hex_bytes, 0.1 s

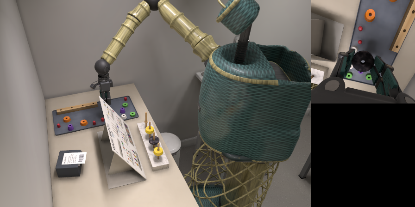R -293 1035 1364, -2 100 0, -33 0 94, 54. Base. Camera 2058, 1 61 79, 100 -1 0

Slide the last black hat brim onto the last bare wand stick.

71674C7BE7FC7FD81D9EE800800800
